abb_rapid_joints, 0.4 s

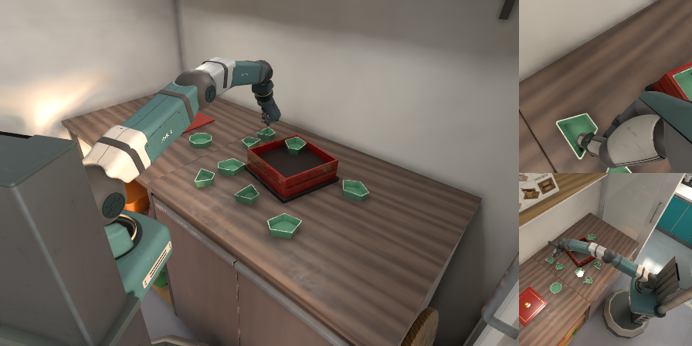R joints 13 67 37 58 94, 816 -139 93, 41 52 -75, -5 -81 -59, 0, tips 41 45 121, 18 49 122, 5 40 64. Torso joints 543. Base. Camera -333 -409 640, 81 20 -56, 25 -97 1
MoveAbsJ [12.9,66.9,36.9,58.4,94.2], vmax, fine, tool0;
g_MoveTo 0.0;
Set_thumb [40.9,44.9,120.8];
Set_index [18.3,49.1,121.9];
Set_middle [5.4,39.8,64.2];
Set_torso [543.5];
Set_base [0.0,0.0,0.0];

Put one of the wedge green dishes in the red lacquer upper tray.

MoveAbsJ [12.5,70.6,36.6,54.5,94.7], vmax, fine, tool0;
Set_thumb [40.8,44.8,120.8];
Set_index [18.3,48.4,121.7];
Set_middle [5.4,39.9,64.2];
